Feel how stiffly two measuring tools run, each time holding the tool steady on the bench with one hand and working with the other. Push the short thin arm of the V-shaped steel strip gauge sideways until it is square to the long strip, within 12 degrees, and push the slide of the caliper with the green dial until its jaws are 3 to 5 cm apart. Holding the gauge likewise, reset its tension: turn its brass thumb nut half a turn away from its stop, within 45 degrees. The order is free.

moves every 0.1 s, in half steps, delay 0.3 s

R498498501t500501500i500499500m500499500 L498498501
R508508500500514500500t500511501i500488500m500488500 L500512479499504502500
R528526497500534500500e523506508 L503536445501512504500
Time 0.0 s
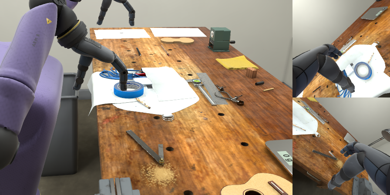C524 R474576433499600500599501517083t517489604i526592607m507592607e435578372 L474561534500600500401500483083t517511604i526408607m507408607e427546598

R541540495500548500500t500515501i500489500m500489500e528508510 L506552421501516504500
R545544494500554500500t500513500i500489500m500489500e526502511 L506556414501518504500
R541542495500554500500t500513500i500488500m500488500e523494515 L503554416500518506500
R540542497501552498500t500513500i500488500m500488500 L504554418500516506500
R543542495501552498500t500512500i500488500m500488500 L507556417498516506500
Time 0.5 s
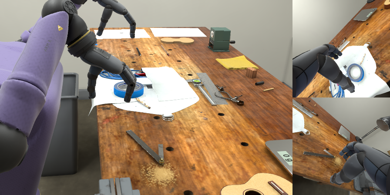C524 R480583432499600500600501490062t517502606i526580607m507580607e438579373 L475570522497600501400497492083t517511604i526408607m507408607e432547592

R543542495498554499500t500501500i500499500m500499500e531488523 L505556416498518506500
R543540495498554499500t501508499i500493498m500497499e526478526 L504554418500518506500
R542540497501552498500t500502500i500495500m500495500e525474530 L504554418500518506500
R542540497501552498500i500495500m500495500e529478531 L505554416499518504500e517516432
R543542495500552500500t500501500i500498500m500499500e533480536 L505556416499518504500e509512430
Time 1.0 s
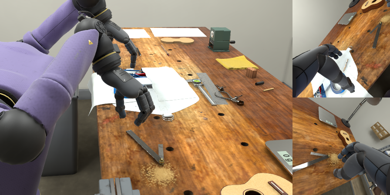C524 R492595431499600500583501444034t517516606i526566607m507566607e445577377 L477585499491600502401491508083t517511604i526408607m507408607e442552576

R543542495500552500500t501515497i500491497m500495499e535484539 L504554418500516506500e512522427
R542542497501552498500t500501500i500499500m500499500e537488539 L504554418500516506500
R536536498501546498500t500508498i500493498m500496499e535492539 L504548428499516504500
R528526497500536500500t499493501i500502501m500502501e526488534 L503536445499512504500
R515514500500522500500e518490526 L500520469499506502500
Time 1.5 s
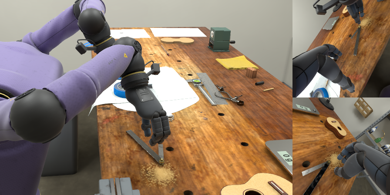C524 R505607429500600500547500412018t517525605i526559606m507559606e452571386 L478601476485599505404485524083t517511604i526408607m507408607e447557557

R504502501 L497506489
hold
hold
hold
hold
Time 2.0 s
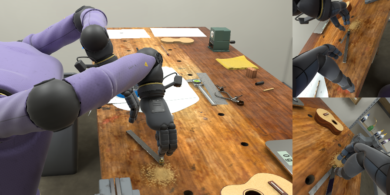C524 R510612428500600500525500403023t516521605i526559606m507559606e457569392 L479608466483598506406483531083t517511604i526408607m507408607e448563546

L498496501
R495494503 L495494503
L495494503
R495494503
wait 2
R496506501 L497518503
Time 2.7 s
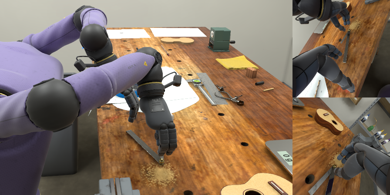C524 R510612428500600500526500403024t516520605i526560607m507560607e457569392 L479607466484598506406483531083t517511604i526408607m507408607e448563546

R494518498 L495538505
R492524498 L495540505
R492520500 L497528503498502499500
R494510500 L496514501
L498502501500500500500
hold
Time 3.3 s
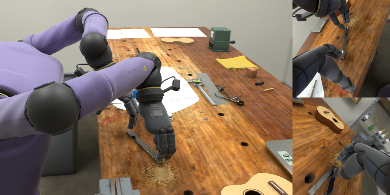C524 R509615428500600500526500403024t516520605i526560607m507560607e457570391 L479614466484598506406483531083t517511604i526408607m507408607e450565547

hold
L498498501
L498502501
L498506501
L498508501
L498508501
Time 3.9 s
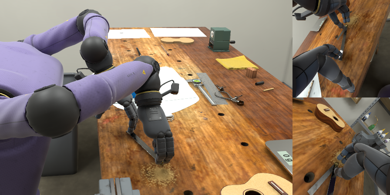C524 R509617428500600500526500403024t516520605i526560607m507560607e457571391 L478616466483598505407483531083t517511604i526408607m507408607e451566547

L495510503
hold
L498508501
L498508501
hold
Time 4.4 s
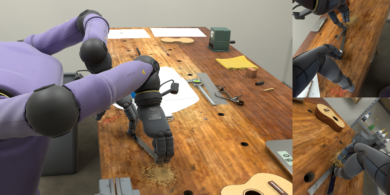C524 R508617428500600500526500403024t516520605i526560607m507560607e457571391 L478617466485599504406484531083t517511604i526408606m507408606e451567548

hold
Li500499500
R498496499498500499500
R501500498
R500504500
R498508501
R498508501
R498508499 Li500498500
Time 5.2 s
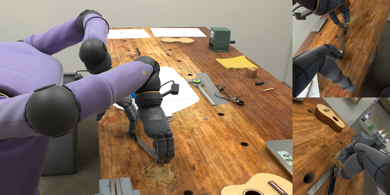C524 R509617427500600499526499403024t516520605i526560607m507560607e457571391 L479617466485599504406485531083t517511604i526409606m507409606e451567548

R498498501
hold
hold
Rt501500501
hold
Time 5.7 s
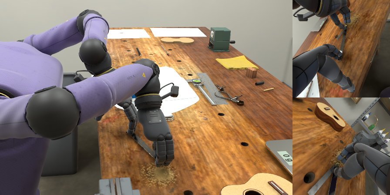C524 R509619427500600500526500403024t517520605i526560607m507560607e457572390 L478617466485599504406485531083t517511604i526408606m507408606e451567548

hold
R500498500
R500496500
L498510501
hold
Rt500500499 L497508503
R498498501
Rt500506500i500495500m500495500 Li500497500
R497498503t500505500
R497498503502502501500i500495500m500495500
Rt499505500i500495500m500495500
Rt499505500i500495500m500495500 L498508501
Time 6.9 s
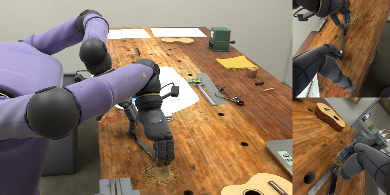C524 R509619427500600499526499403022t517521606i526559607m507559607e457572390 L479617466485599504406485531083t517511604i526408607m507408607e451567548

Ri500495500m500495500
Rt500506500i500500499m500495500
Rt500506500i500501500m500494500
Rt500506500
Rt500506500
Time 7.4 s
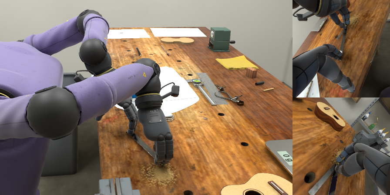C524 R509619428500600500525500403008t517528606i526552607m507552607e458572390 L479617466485599504406485531083t517511604i526408607m507408607e451567548

Rm500494499
Rt500505498i500496498m500497499
Rt501507497i500494497m500496498
hold
Ri500494498m500496499
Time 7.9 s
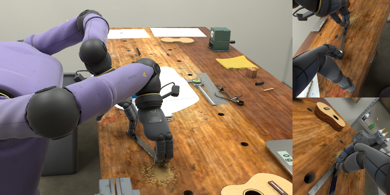C524 R509618428500600500525500403001t517534607i526551607m507551607e457572390 L479617466485599504406485531083t517511604i526408607m507408607e451567548

Rt502507498i500494498
Rt502508498i500493498m500496499
Rt502509497i500492497m500495498
R499500504t502510496 Li500496500
Rt503511496i500491496
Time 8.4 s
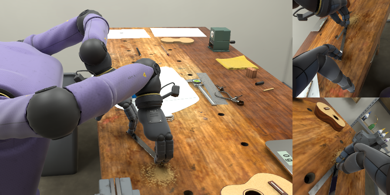C524 R509619428500600500525500403000t516535605i526549607m507549607e458572390 L479617466485599504406485531083t517511604i526408607m507408607e451567548

R499500502
Rt503512495i500490495m500494497
Rt503513495
Rt504514494i500489495
Li500498500
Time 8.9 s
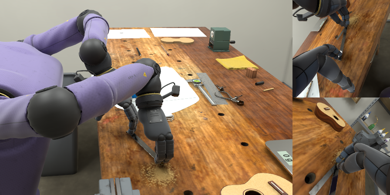C524 R509619428500600500525500403000t515536605i526549607m507549607e458572391 L479617466485599504406485531083t517511604i526407607m507407607e451567548

Rt505516494i500488495m500493498 Li500498499
R498498501
Rt505517493i500487494m500493497 Li500499500
Li500499500
R499500502
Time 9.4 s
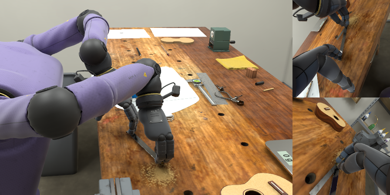C524 R509619428500600500525500403000t513537605i526548606m507548606e458572391 L479617466485599504406485531083t517511604i526407607m507407607e451567548

L497510503
hold
R498498501 Li500499500
Li500500501
hold
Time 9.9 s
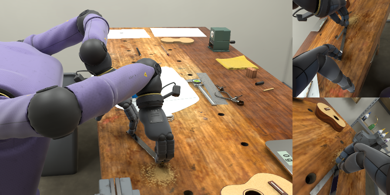C524 R509619428500600500525500403000t512538605i526548607m507548607e458572391 L479617466485599504406485531083t517511604i526407606m507407606e451567548

hold
Rt506514494i500490494m500495497
Rt505504498i500497497m500500499
Rt505491501i500506500m500507500 Li500501500
Rt504485501i500510500m500510500
Rt504484501i500510500
Rt502489500i500506500
Rt501495500i500502500
Rt500499500
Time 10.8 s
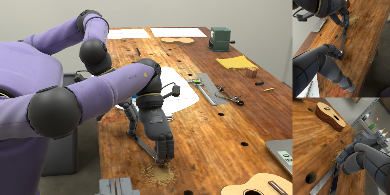C524 R509619428500600500525500403006t516531605i526553606m507553606e458572391 L479617466485599504406485531083t517511604i526407606m507407606e451567548

Rt499501500
hold
Rt500501500
R500498500498498499500 Li500501501
R501498498
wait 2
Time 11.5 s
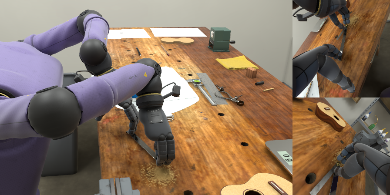C524 R509619428500600500525500403021t517522605i526558606m507558606e458572391 L479617466485599504406485531083t517511604i526408606m507408606e451567548

hold
Rt500504500i500496500m500496500 Li500502501
R498498501502500499500
Rt500504500i500495500m500495500
R498498501500500500500t500504500i500495500m500495500
Rt500504500i500495500m500495500
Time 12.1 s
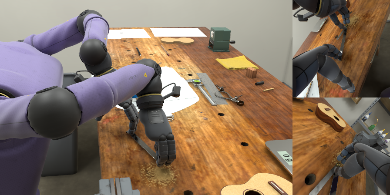C524 R510619427500600500526500403017t517524605i526557606m507557606e458572391 L479617466485599504406485531083t517511604i526408606m507408606e451567548

Rt500504500i500495500m500495500
Rt500504500i500495500m500495500
Rt500504500i500495500m500495500
Rt500505500i500495500m500495500
Rt500505500i500497500m500501500
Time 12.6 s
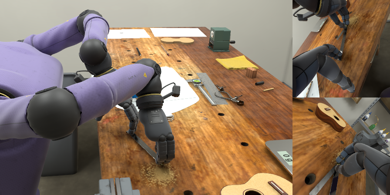C524 R510619427500600500526500403005t517529606i526549606m507549606e458572390 L479617466485599504406485531083t517511604i526408606m507408606e451567548

R499498502t500502500i500499500m500499500 Li500502501
Rt500506498i500495498m500497499
hold
Rt500507497i500494497m500496498 Li500503501
Rt500507498
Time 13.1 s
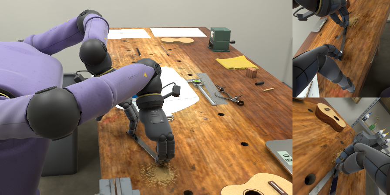C524 R510619427500600500526500403000t517532606i526546607m507546607e458572390 L479617466485599504406485531083t517511604i526408606m507408606e451567548

hold
R498498501500498500500t501508498
R498500501500488500500i500494498
R498500501500474500500t501509497
R498498501500458500500i500493497m500496499
R498498501500444500500t501510496i500492496m500495498
R498500501501438498500t501511496i500491496
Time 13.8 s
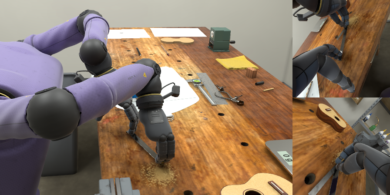C524 R510619427500600500529500404000t517533606i526545607m507545607e457572390 L479617466485599504406485531083t517511604i526408606m507408606e451567548

R498498501501438498500t501512496
R498498501500438500500t501513495i500490495m500494497
R499500502500436500500t501514495
R499500502500436500500t501513495
R498498501500438500500t501515494i500488494m500493497
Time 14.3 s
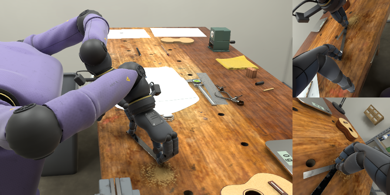C524 R510619427500600500566500425000t517533605i526545607m507545607e450578381 L479617466485599504406485531083t517511604i526408606m507408606e451567548

R498498501500438500500t501516493i500487493
R498500501500438500500t501515494i500488493
R498500501500438500500t501513495i500489494
R498500501500438500500t501514494i500488493
R498500501500438500500t501516494i500487493m500492496
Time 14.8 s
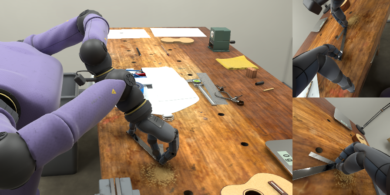C524 R510619427500600500598500480000t517534605i526545607m507545607e441587372 L479617466485599504406485531083t517511604i526408606m507408606e451567548

R498500501500438500500t501517493i500486492
R498500501500438500500
R498500501500438500500
R498500501500438500500
R498500501498438501500
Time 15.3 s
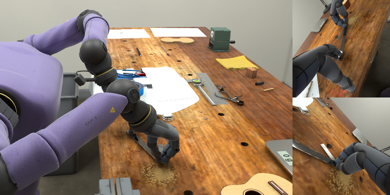C524 R510619427500600500593500536000t517534605i526545607m507545607e435593368 L479617466486599504406485531083t517511604i526408606m507408606e451567548

R498500501498438501500
R499500502498438499500
R498502501500438500500
R498500501498438501500
R498500501498436501500 Li500503502
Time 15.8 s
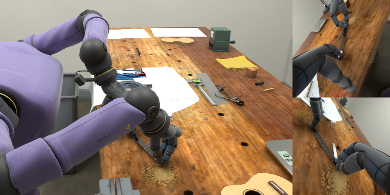C524 R510619427500600500559499581000t517534605i526545607m507545607e438593369 L479617466486599504406485531083t517511604i526408606m507408606e451567548

R497500503498438499500
R497500503498450499500
R497502503498464501500
R497502503498480501500 Li500503501
hold
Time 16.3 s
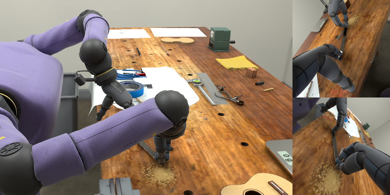C524 R510619427500600501511499599000t517534605i526545607m507545607e447591375 L479617466486599504406485531083t517511604i526408607m507408607e451567548

hold
R498498501500500500500
hold
hold
hold
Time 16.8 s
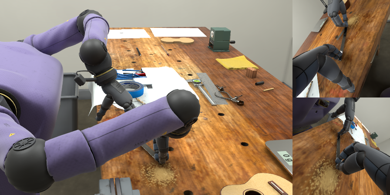C524 R510619427501600501488499599000t517534605i526545607m507545607e450591377 L479617466486599504406485531083t517511604i526408607m507408607e451567548

R498498501500500500500
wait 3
Rt502516494i500487493
Rt501508497i500494497m500496498
R497500503498500501500t500499500i500501500m500501500 Li500502501
Rt500498500i500503500m500503500
Rt500496500i500505500m500505500
Rt500489500i500514500m500512500
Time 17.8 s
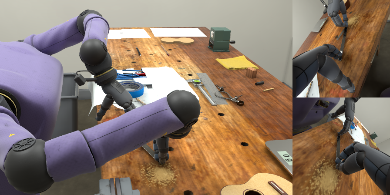C524 R510619427501600501488499599000t517533605i526545607m507545607e450591377 L479617466486599504406485531083t517511604i526408607m507408607e451567548

Rt500481500i500519500m500518500
Rt500485500i500519499m500517499
Rt500493500i500515499m500509500
Rt500500499i500509499m500502500
Rt500502500i500500501
